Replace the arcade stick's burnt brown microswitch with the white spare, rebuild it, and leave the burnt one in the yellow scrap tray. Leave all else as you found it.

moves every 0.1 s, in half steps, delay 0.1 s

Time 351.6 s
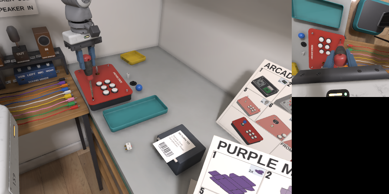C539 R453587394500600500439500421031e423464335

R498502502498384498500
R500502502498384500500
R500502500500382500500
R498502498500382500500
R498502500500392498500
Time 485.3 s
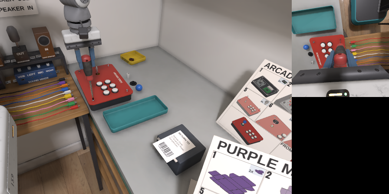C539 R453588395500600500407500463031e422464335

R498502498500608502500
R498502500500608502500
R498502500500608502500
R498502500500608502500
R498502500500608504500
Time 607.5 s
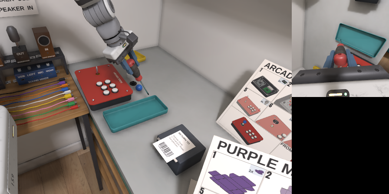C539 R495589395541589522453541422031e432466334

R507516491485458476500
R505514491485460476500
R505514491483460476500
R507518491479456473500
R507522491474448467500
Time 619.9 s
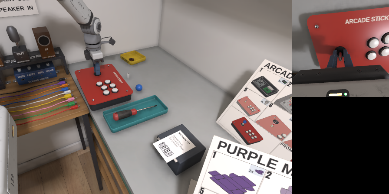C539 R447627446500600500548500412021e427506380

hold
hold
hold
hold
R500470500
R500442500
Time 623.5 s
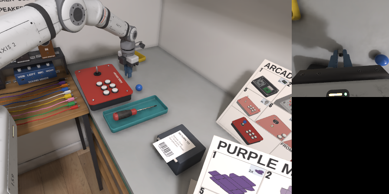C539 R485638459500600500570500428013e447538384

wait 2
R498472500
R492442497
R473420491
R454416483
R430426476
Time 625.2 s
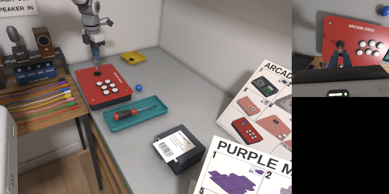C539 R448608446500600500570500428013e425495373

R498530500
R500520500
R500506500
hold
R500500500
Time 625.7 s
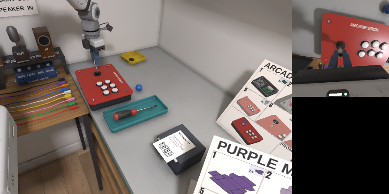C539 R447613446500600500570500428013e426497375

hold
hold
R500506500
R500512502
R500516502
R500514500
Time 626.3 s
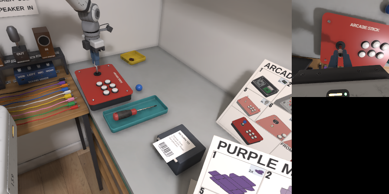C539 R447614446500600500570500428013e426498376

R500514500
R500514500
hold
hold
hold
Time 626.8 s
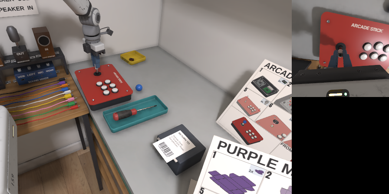C539 R447618446500600500570500428013e426500377

R500514500
R500528500
R500528500
R500518500
R500508500
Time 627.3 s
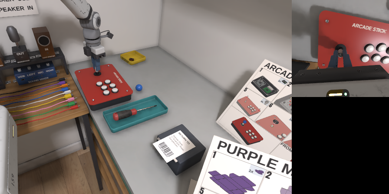C539 R447622446500600500570500428013e427502378

R500502500500500500517
hold
hold
hold
hold
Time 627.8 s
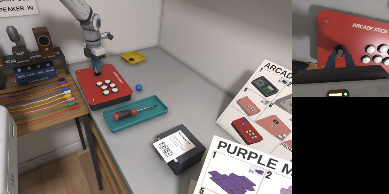C539 R447623446500600500570500428028e427503379

hold
hold
hold
R500472500
R502446498500500500522
R508446497500502500500
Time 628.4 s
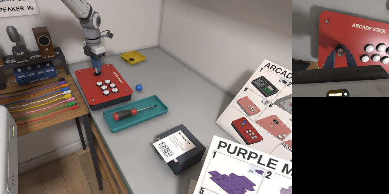C539 R447619446500600500570500428030e426502378

R515462494
R525480493
R538490488500502500500
R567504482500504500500
R592516474500506500500
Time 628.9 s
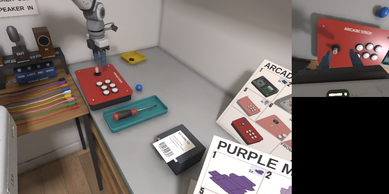C539 R454612444500600500568500427052e429497374

R606522470500506500500
R608522470500506500500
R606522468500506500500
R606522470500508498500
R600522471
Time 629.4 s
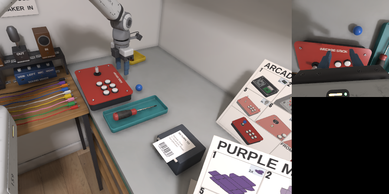C539 R483618436499600500564501423052e444503372

R585522476500504498500
R558524483500504500500
R531528490
R512534497
R504538498
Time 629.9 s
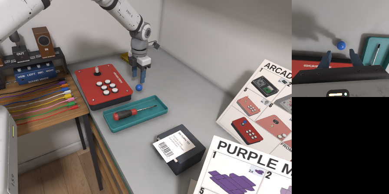C539 R499625431499600500561500421052e455511370

R502524500
R500508500
hold
hold
R502520500
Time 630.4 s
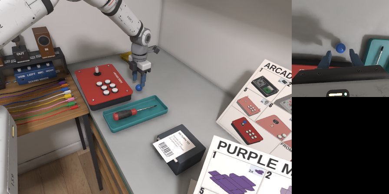C539 R499629431500600500561500421052e456514371

R504538500
R502544500
R500534500
R500524500
R500514502
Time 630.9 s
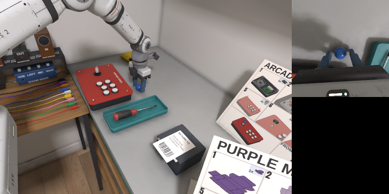C539 R500638431500600500561500421052e457520373

R500506500
hold
hold
R500500500500500500460
R500500500500500500460
R500500500500500500460
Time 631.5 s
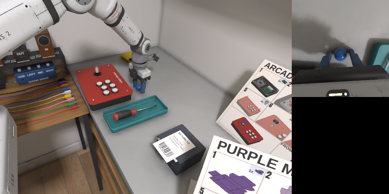C539 R500640432500600500561500421052e458521373

R500498500500500500460
R500498500500500500463
hold
hold
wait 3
R496468500
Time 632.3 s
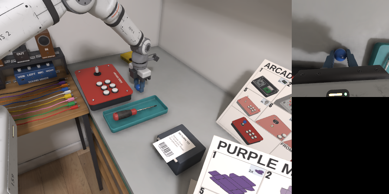C539 R500639432500600500561500421033e458521373

R490436503
R465416510500494500500
R438418515498486500500
R411432524498482500500
R394450528500478500500
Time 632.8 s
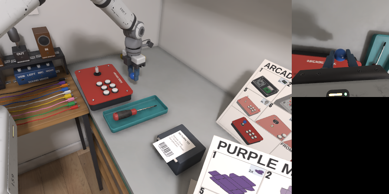C539 R491622434500600500566500425033e451509371

R386460531500476500500
R383462533500476500500
R384464531500476502500
R390466529500478502500
R411476524500482502500
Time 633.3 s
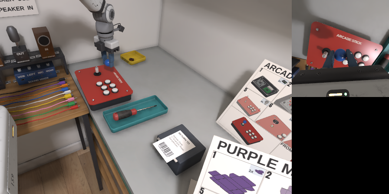C539 R460612442500600500581500442033e434498373

R438486517500486500500
R465500510
R481512506500496502500
R492526503
R498534502
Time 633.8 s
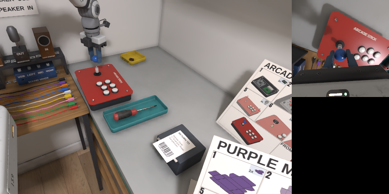C539 R447611446500600500586500449033e426496374

R500524500
hold
hold
R498504498
R498510500
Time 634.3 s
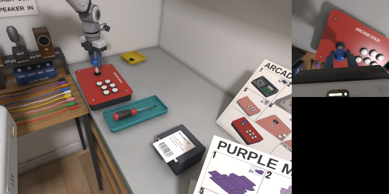C539 R447615446500600500586500449033e426498376

R500514500
R500514500
hold
hold
R500502498500550500500
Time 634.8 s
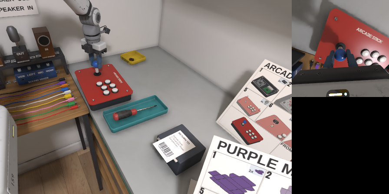C539 R447618446500600500586500449033e426500377

R500502500500600500500
R500502498500618500500
R500502498500620500500
R500502498500620500500
R500502498500620502500
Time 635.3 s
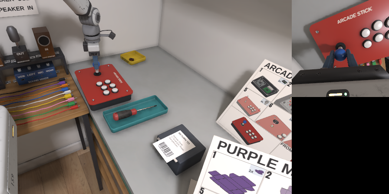C539 R447618446500600500513500401033e426500377

R500502498500620502500
R500502498500620500500
R500502498500620500500
R500502498500620502500
R500502498500620502500
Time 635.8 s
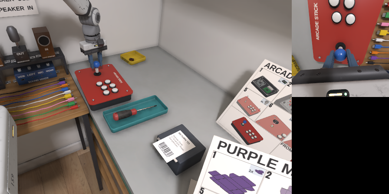C539 R447618446500600500417500445033e426500377

R500502498500620500500
R500502498500620502500
R500502498500620502500
R500502498500620502500
R500502498502620502500
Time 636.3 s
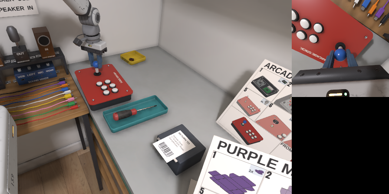C539 R447618446501600500414501551033e426500377

R500502498502620502500
R500502498502620502500
R500502498502620502500
R500502498502620502500
R500502498502620502500
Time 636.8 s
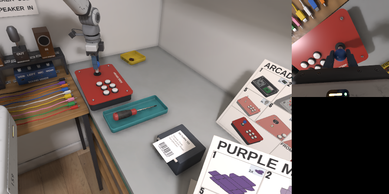C539 R447618446500600499508501600033e426500377

R500502498502620500500
R500502498502620500500
R500502500502620500500
R500502500502620500500
R500502500500612500500
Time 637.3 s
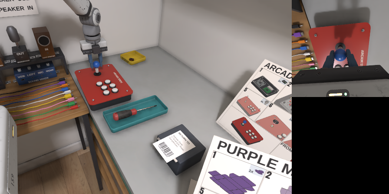C539 R447618446500600500593501537033e426500377

R500502500500570500500
R500502498500526500500
hold
hold
R500502498500498500511
hold
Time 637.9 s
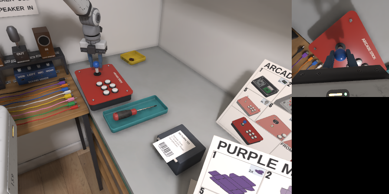C539 R447618446500600500600500495033e426500377

hold
R500500500
R500498500500492500500
R500498500500450498500
R500496500500406498500
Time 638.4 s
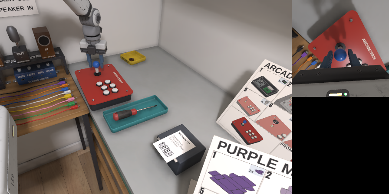C539 R447618446500600500600500497044e426500377

R500498500500386500500
R500498500500382500500
R500500500500380500500
R498500500500380498500
R500500500500380498500
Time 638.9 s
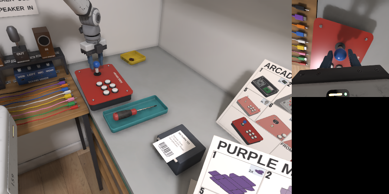C539 R447618446500600500556500583044e426500377

R500500500500380500500
R500500500498380500500
R500500500500380498500
R500498500500380498500
R500498498500382500500
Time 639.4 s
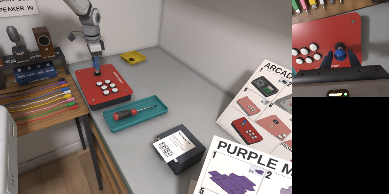C539 R447618446500600500450500587044e426500377

R500500500500382500500
R500500500500380498500
R500500500500380498500
R498500500498380498500
R500500500498380498500
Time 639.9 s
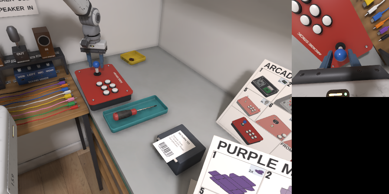C539 R447618446500600500400500504044e426500377

R500500500500380500500
R500498498500380500500
R500500498500382498500
R500500500500382498500
R500500500500388500460
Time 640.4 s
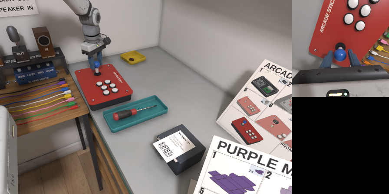C539 R447618446500600500462500407044e426500377

R500498500500430500460
R500500500500474500460
R498500498500496500466
R498500498500508500500
R498500498500550500500
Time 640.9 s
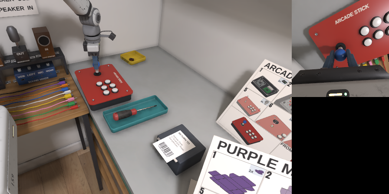C539 R447618446500600500515500401033e426500377

R498500498500596500500
R498500498500618502500
R498500498500620502500
R498500500500620502500
R498500500500620502500
